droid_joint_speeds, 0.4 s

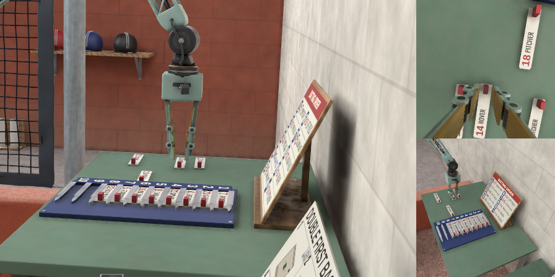R joints 4 45 105 0 30 -96, 794 -50 55, 0 0 -100, -100 -5 0, 30. Torso joints 143. Camera 1005 -2039 489, -6 98 -19, 100 7 4

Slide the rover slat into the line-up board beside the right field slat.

[0.01, 0.05, 0.01, 0.03, -0.07, -0.04, 1.00, 0.000]
